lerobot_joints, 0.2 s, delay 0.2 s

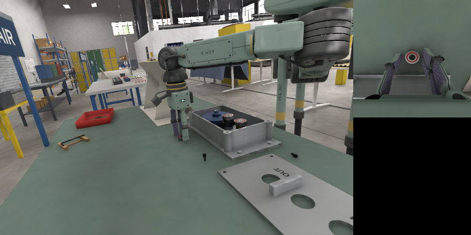R joints -25 106 89 101 74 88 -54, 672 -229 884, 0 0 -100, -37 -93 0, 50. Torso joints 615. Base. Camera 1070 247 1139, -60 -74 -30, -75 65 -12
{"j1.pos": -25.0, "j2.pos": 106.1, "j3.pos": 88.9, "j4.pos": 101.4, "j5.pos": 73.9, "j6.pos": 87.7, "j7.pos": -54.4, "grip.pos": 42, "t1.pos": 614.8, "forward.pos": 0.0, "left.pos": 0.0, "turn_left.pos": 0.0}

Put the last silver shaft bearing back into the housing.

{"j1.pos": -25.0, "j2.pos": 105.8, "j3.pos": 89.3, "j4.pos": 101.8, "j5.pos": 74.4, "j6.pos": 87.3, "j7.pos": -54.6, "grip.pos": 9, "t1.pos": 614.8, "forward.pos": 0.0, "left.pos": 0.0, "turn_left.pos": 0.0}
